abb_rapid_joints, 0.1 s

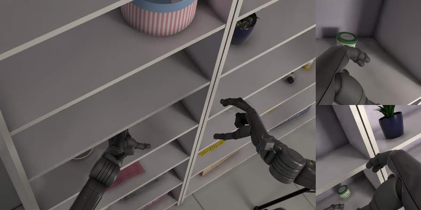R joints 89 25 -67 118 36 -59 117, 484 112 291, 14 87 -47, 98 -4 21, 84, tips 15 -3 125, 24 96 126, 6 96 125, -10 40 66, -21 39 59. L joints -2 53 8 120 -141 37 -103, 515 338 59, 55 -61 -57, -80 -58 -16, 88, tips 15 4 124, 23 -98 125, 7 -99 125, -10 -40 66, -22 -39 59. Torso joints 210. Camera -247 221 1539, 51 5 -86, 20 -98 6
T_ROB_R: MoveAbsJ [89.3,25.1,-66.6,118.3,35.6,-59.1,116.9], vmax, fine, tool0;
T_ROB_R: g_MoveTo 83.8;
T_ROB_R: Set_thumb [15.1,-2.6,124.7];
T_ROB_R: Set_index [23.8,95.9,125.8];
T_ROB_R: Set_middle [6.0,96.5,125.3];
T_ROB_R: Set_ring [-9.7,40.2,66.5];
T_ROB_R: Set_little [-21.0,39.1,59.2];
T_ROB_L: MoveAbsJ [-1.7,52.9,7.8,119.6,-141.2,37.3,-102.6], vmax, fine, tool0;
T_ROB_L: g_MoveTo 88.0;
T_ROB_L: Set_thumb [15.1,4.5,124.5];
T_ROB_L: Set_index [23.5,-98.4,125.2];
T_ROB_L: Set_middle [6.7,-98.5,125.3];
T_ROB_L: Set_ring [-9.7,-40.5,66.1];
T_ROB_L: Set_little [-21.6,-38.8,59.3];
Set_torso [210.2];

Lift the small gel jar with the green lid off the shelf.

T_ROB_R: g_MoveTo 83.7;
T_ROB_R: Set_thumb [15.2,-2.9,124.7];
T_ROB_R: Set_index [23.9,96.0,125.8];
T_ROB_R: Set_middle [6.0,95.9,125.3];
T_ROB_R: Set_ring [-9.7,40.3,66.7];
T_ROB_R: Set_little [-20.7,39.1,59.1];
T_ROB_L: MoveAbsJ [1.5,50.6,8.6,112.3,-146.1,36.3,-102.6], vmax, fine, tool0;
T_ROB_L: Set_thumb [15.2,4.7,124.4];
T_ROB_L: Set_index [23.4,-98.4,125.9];
T_ROB_L: Set_ring [-9.7,-40.5,66.2];
T_ROB_L: Set_little [-21.5,-38.8,59.2];
